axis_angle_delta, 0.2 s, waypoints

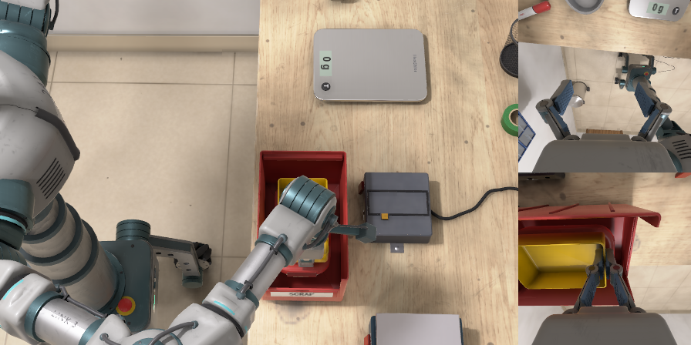R 521 -169 995, 0 1 -100, -5 -100 -1, 2. L 464 416 1149, 0 0 -100, 0 -100 0, 96. Base. Camera 481 -650 2291, -2 44 -90, 100 -2 -4

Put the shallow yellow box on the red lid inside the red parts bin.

right position: 0.1 0.0 0.0; gripper: 1.6
left position: 0.0 0.0 0.0
